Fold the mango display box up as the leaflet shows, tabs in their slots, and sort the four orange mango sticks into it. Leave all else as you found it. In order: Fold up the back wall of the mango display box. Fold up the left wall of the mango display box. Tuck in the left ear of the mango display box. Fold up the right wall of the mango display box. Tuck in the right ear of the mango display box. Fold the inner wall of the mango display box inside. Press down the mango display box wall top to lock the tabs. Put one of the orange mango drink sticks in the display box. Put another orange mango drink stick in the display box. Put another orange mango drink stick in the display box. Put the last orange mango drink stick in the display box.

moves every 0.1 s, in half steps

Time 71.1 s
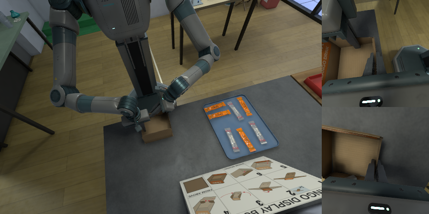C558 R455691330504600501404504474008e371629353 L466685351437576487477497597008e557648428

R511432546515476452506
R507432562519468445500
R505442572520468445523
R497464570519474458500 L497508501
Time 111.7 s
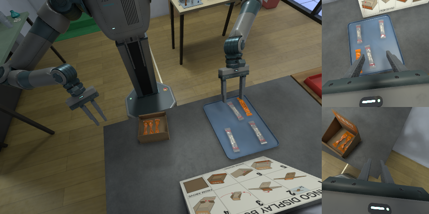C558 R410657329528587458417500444030e310611375 L582667357510583446402500482080e605585469

L647542537501496498500
L603540527
hold
hold
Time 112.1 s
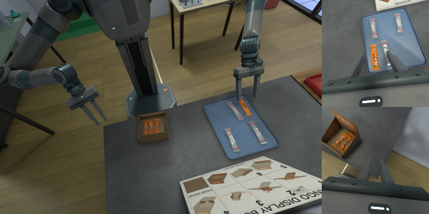C558 R410657329528587458417500444030e310611375 L600673361510584446402500481080e606582475

hold
hold
L499498502
L499502502500500500472
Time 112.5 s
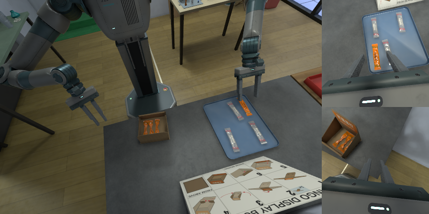C558 R410657329528587458417500444030e310611375 L602674362511584446402501481080e606582475

L501522498
L502544492500500500460
L503562490500500500481
L504570491
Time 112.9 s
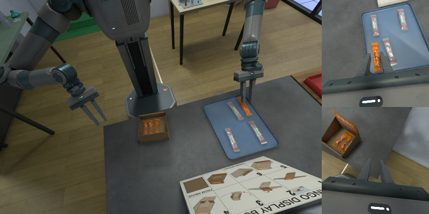C558 R410657329528587458417500444030e310611375 L602680360511584446402500481033e605585473

L503564495
L501552498
L500534500
hold
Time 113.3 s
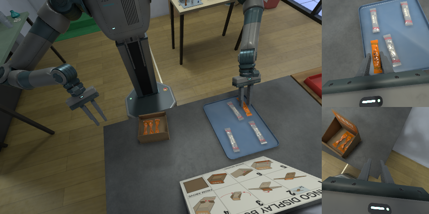C558 R410657329528587458417500444030e310611375 L603689360511584446402500481033e605589469

hold
hold
hold
L497496501500500500467
hold
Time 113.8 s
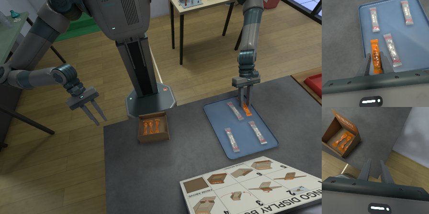C558 R410657329528587458417500444030e310611375 L603689360511584446402500481022e604590469

hold
L499498502
hold
hold
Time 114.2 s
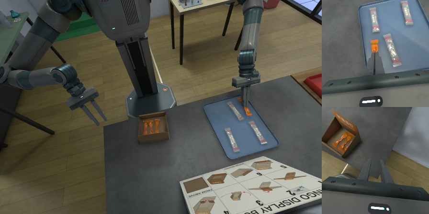C558 R410657329528587458417500444030e310611375 L603689360511584446402500481002e604590469

hold
L496450503
L491402500
L467366495
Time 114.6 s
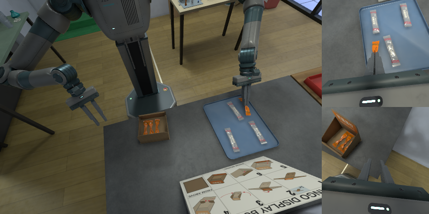C558 R411657329528587458417500444030e310611375 L603684360511583446402500481002e605587471

L434364489500502500500
L391394481e503482486
L359432474500504500500e499504457
L335466467500504500500e495522426
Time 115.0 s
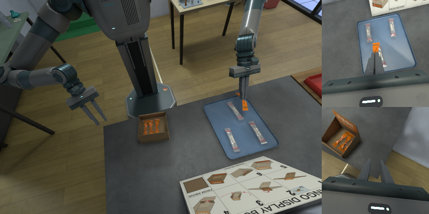C558 R410657329528587458417500444030e310611375 L589666357511583446402500481002e605583471

L325486466500504500500
L320494466500504500500
L317498467500504500500
L317498467500504500500e463564372
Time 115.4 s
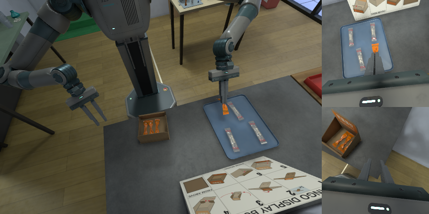C558 R410657329528587458417500444030e310611375 L562665351510584446401501483002e603590456

L317500467499504502500e450566363
L318500465499504502500e438562355
L318500465499504502500e425564351
L317500467500504500500e411560346
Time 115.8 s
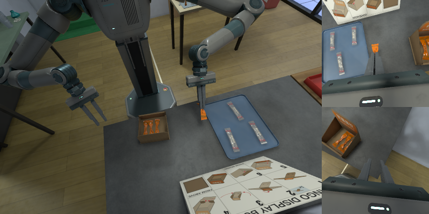C558 R410657329528587458417500444030e310611375 L534665346508584446401500485002e595600434

L317500467500504500500e397562348
L317500467498504499500e384558353
L317500467500504500500e371556360
L317500467500504500500e361548366
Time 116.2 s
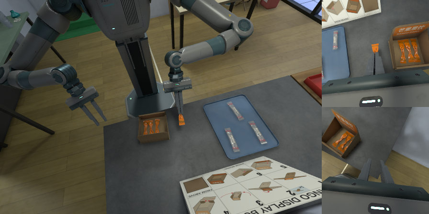C558 R410657329528587458417500444030e310611375 L506666340507584446401500487002e578609411

L326500469500504500500e360540381
L372500479
L425498489
L470498496497502501500
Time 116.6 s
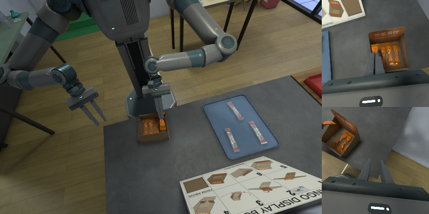C558 R410657329528587458417500444030e310611375 L483666336507584446401501489002e560614396

hold
L501498503
hold
hold
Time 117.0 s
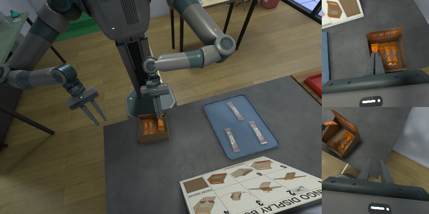C558 R410657329528587458417500444030e310611375 L482666335506583445401500489002e559615395

hold
hold
L502540492
L504580482
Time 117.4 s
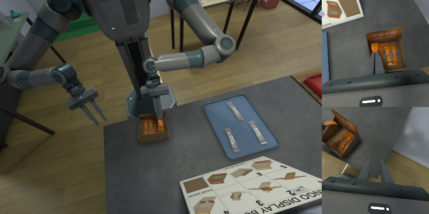C558 R410657329528587458417500444030e309611375 L482667335506583445401501490002e559615396

L504604479
L504602484e490544520
L502588492
L501572498
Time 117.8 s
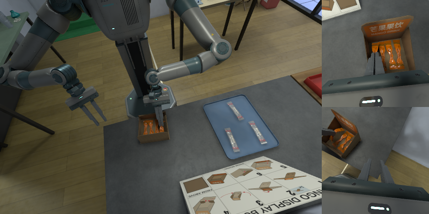C558 R410657329528587458417500444030e310611375 L483683332506583445401501489002e558622399

L501548503
L501526503500500500513
hold
L502502501
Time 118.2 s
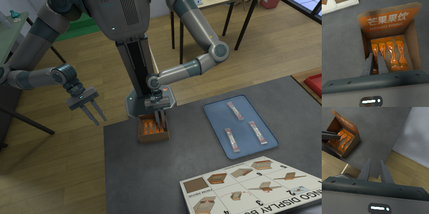C558 R410657329528586458417500444030e310611375 L483689332506583445401501489015e557625400

hold
hold
hold
L501498503
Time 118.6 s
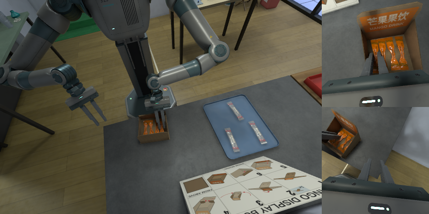C558 R410657329528587458417500444030e310611375 L483689332506583445401501489015e557625400

hold
L501478503
L501440503
L505396503499502502503e520446479
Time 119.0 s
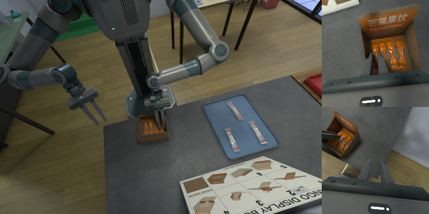C558 R410657329528587458417500444030e310611375 L483686332506583445401501489015e557624400

L516362504499506502500
L542360505500514500507
L579380512500526500500
L608408516498538499507
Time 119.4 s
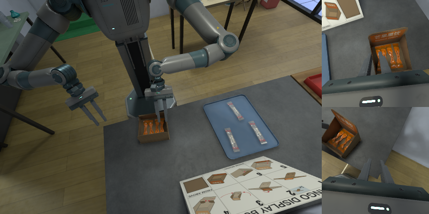C558 R410657329528587458417500444030e310611375 L488666332503583445400500496025e566612399

L631434520497546501500e644408614
L640448520497550501508e641408635
L641454521497550501500e627408644
L618462519496542503500e594428625
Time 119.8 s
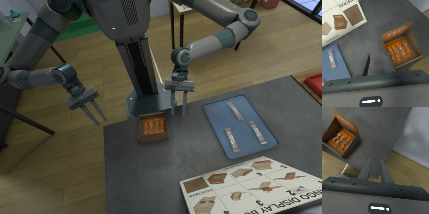C558 R410657329528586458417500444030e309611375 L508657335489583445402501521040e587598418

L577474512e557452582
L537486507
hold
hold
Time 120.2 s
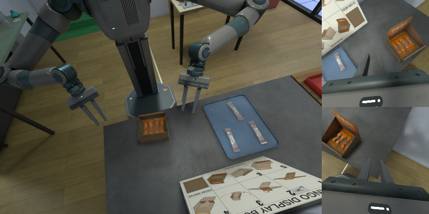C558 R410657329528587458417500444030e309611375 L518654337482582446405500532040e595592428

hold
hold
hold
hold
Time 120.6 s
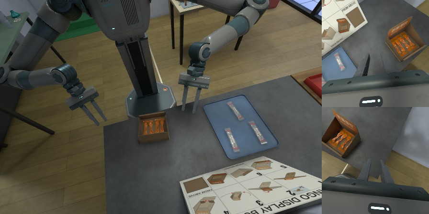C558 R410657329528587458417500444030e310611375 L518654337482582446405500532040e595592428

hold
hold
hold
hold
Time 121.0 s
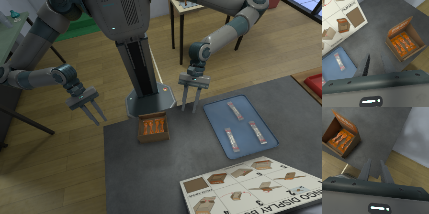C558 R410657329528587458417500444030e310611375 L518654337482582446405500532040e595592428

done
